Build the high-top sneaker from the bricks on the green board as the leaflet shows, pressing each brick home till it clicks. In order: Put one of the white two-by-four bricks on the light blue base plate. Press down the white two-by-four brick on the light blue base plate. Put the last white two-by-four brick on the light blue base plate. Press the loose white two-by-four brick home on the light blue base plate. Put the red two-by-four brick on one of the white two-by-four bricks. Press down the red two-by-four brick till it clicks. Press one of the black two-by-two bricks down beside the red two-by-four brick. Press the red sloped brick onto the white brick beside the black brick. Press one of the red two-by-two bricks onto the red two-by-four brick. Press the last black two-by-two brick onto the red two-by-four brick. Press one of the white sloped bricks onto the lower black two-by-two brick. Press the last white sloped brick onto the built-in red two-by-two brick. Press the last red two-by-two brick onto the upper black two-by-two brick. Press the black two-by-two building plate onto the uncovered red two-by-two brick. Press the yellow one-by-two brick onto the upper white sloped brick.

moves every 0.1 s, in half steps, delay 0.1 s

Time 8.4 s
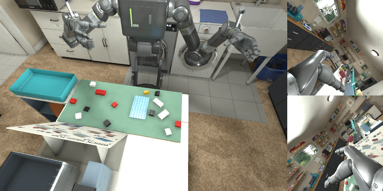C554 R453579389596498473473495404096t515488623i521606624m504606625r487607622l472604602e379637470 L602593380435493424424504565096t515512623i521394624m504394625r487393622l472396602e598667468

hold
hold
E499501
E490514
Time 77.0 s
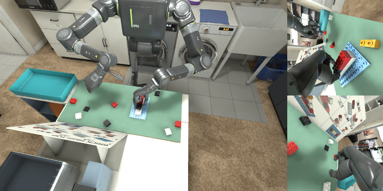C554 R426665384466590525441500419021t515521625i515571626m507544574r490540566l479539560e392617437 L493679363488582444598500479014t514473624i515432625m507455563r490457556l478458551e587649420

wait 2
R506500497t500496500i500505500 L502506502t503488497i502512497
R509502494t500494500i500507500e508492490 L502500502t500499500i500501500
R509502494e508490490 L500500500t500501500i500499500
Lt500502500i500499500
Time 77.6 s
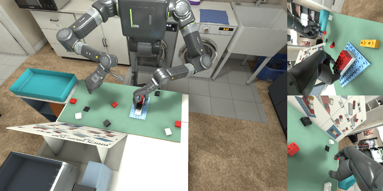C554 R427666383466590525441500420029t515517625i515577626m507544574r490540566l479539560e393616435 L493679363489583445598499479016t514474624i514431625m507455563r490457556l478458551e587648419

L500496502t500502500i500498500
L500492502t500502500i500498500
L502486502t500509500i500491500m500501504r500502504l500500502
L504482499t501508500i501493500m500502507l500501503
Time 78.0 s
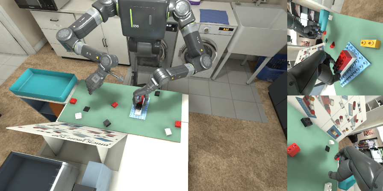C554 R427666383466590525441500419030t515516625i515578626m506544574r490540566l479539560e393615435 L493678363489583445598499479021t514478624i514427625m507456563r490457556l478458551e587648419

L511472496t501507500m500501509r500502507l501503504
L523464492r500501505l501502505
L542462484m499499504r500500504l500500503
R504498501 L559468477m499500503r500500502l500500503
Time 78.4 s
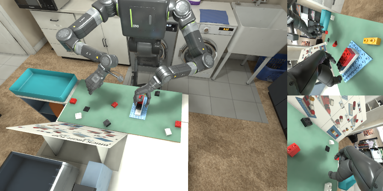C554 R427666383466590525441500419030t515516625i515578626m506544574r490540566l479539560e393615435 L498672361489583445598499479030t515484624i515422625m507457572r490460563l479461557e591644418

R519502494e514492485 L575476468498500502500r500500502
R536506485e531484470 L587486462m500500501r500500502l501501502
R554512474e549474456 L594494458498498500500r500500502
R567516467e560472452 L594500458498498500500
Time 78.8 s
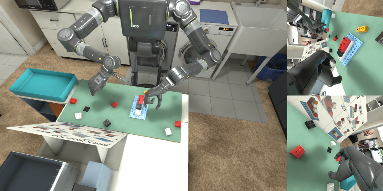C554 R434667380466590525441500420030t515516625i515578626m506544574r490540566l479539560e399612430 L515669353489582444598499479030t515484624i515422625m506457574r490459565l479461559e601639421

R573520464e574474450 L594506458498498500500l500500501
R569522467e574488458 L592510461498498500500
R562522470e566504470 L587512464
R549522477e553514480 L577514468498500500500
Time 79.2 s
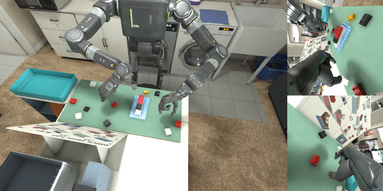C554 R448672372465590526441500420030t515516625i515578626m506544574r490540566l479539560e414610421 L535671344489582443598500480030t515484624i515422625m506457574r490459566l479461560e608636426

R532520486 L562514472
R517518493 L549514479
R506510497 L534514486498498500500
R502504500 L521512492
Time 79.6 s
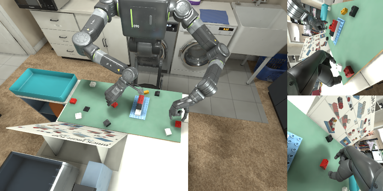C554 R453676369465590526441500420030t515516625i515578626m506544574r490540566l479539560e420612419 L546674338488581443598500480030t515484624i515422625m506457574r490459566l479461560e610636427

L510508498
L504502499500500498500
hold
L498498502
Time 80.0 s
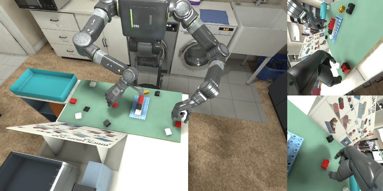C554 R454677369466590525441500419030t515516625i515578626m506544574r490540566l479539560e420613419 L548676338489581442598500481030t515484624i515422625m506457574r490459566l479461560e609636427

hold
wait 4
R499510504500502498500t500502500i500497500
R498522509
R497532507
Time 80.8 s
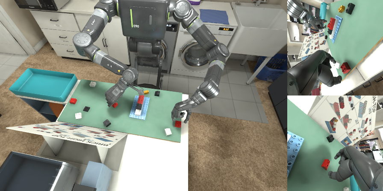C554 R454679370467591526440500420028t515517624i515576626m506544574r490540566l479539560e420614419 L548676338489581442598500481030t515484624i515422625m506457574r490459566l479461560e610636427

R499532504
R500524502
R498516502
R498508502
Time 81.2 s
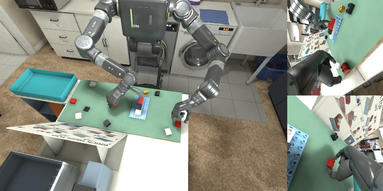C554 R454685370466591526440500420027t515518625i515576626m506544574r490540566l479539560e421617420 L548676338489581442598500481030t515484624i515422625m506457574r490459566l479461560e610636427

hold
hold
R498498502
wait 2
Rt500505500i500494500
hold
Ri500493500
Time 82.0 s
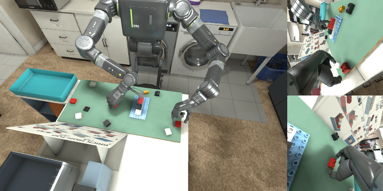C554 R454685370466591526440500420024t515520625i515573626m506544574r490540566l479539560e421618420 L548676338489581442598500481030t515484624i515422625m506457574r490459566l479461560e610636427

Rt500505500i500493500
Ri500493500
Rt500505500i501493500
Rt500504499i501494498
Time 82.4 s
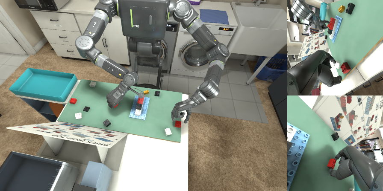C554 R454685370466591526440500420017t515523625i515567626m507544574r490540566l479539560e421618420 L548676338489581442598500481030t515484624i515422625m506457574r490459566l479461560e610636427

Rt501510497i502489496m500500497r500500498l500501498
Rt501516495i502484494r500500497l501500497
Rt501517495m500500497
Rt501517496i502485496m500500497r500500497l501500497
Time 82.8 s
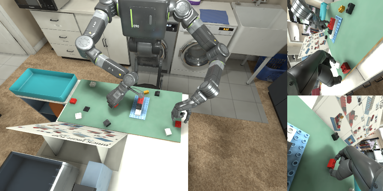C554 R454685370466591526440500420016t515524624i515565625m507544572r490540564l479539557e421618420 L548676338489581442598500481030t515484624i515422625m506457574r490459566l479461560e610636427

R498496502m500500497r500500497
R500492502m500500497l500500498
R502484500m500500497r500500497l500500498
R512476498500494500500
